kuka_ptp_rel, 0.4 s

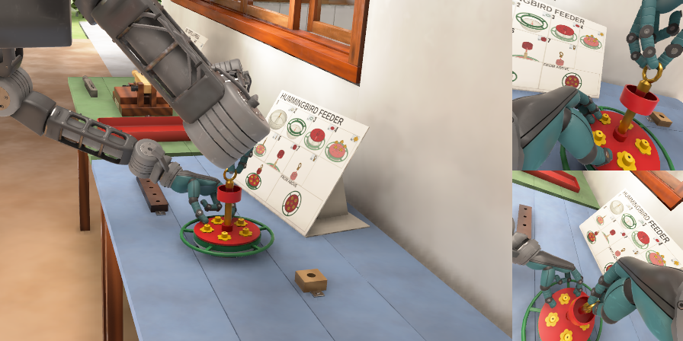R joints 31 37 -63 113 29 -69 33, 433 -66 189, -12 -8 -99, 84 53 -14, 0, tips 10 40 123, 23 48 124, 3 63 125, -10 43 56. L joints -2 15 -35 80 73 -15 -8, 432 -17 56, 2 -78 -63, -99 5 -9, 52, tips 16 -14 125, 24 -80 125, 6 -81 125, -10 -40 66. Torso joints 551. Base. Camera -281 -1199 640, 54 78 -32, 83 -55 6

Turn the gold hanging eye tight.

R: PTP_REL {A1 -0.66, A2 -0.44, A3 0.38, A4 0.27, A5 -1.73, A6 -1.25, A7 3.14}
R: SET_thumb({thumb_x 0.9, thumb_y 0.0, thumb_z 0.3})
R: SET_index({index_x 0.8, index_y 1.2, index_z 1.2})
R: SET_middle({middle_x 0.4, middle_y -1.6, middle_z 0.1})
L: PTP_REL {A1 -0.06, A2 0.06, A3 0.01, A4 0.06, A5 0.02, A6 0.00, A7 0.00}
L: GRIP(48.7)
L: SET_middle({middle_x 0.1, middle_y 1.2, middle_z 0.1})
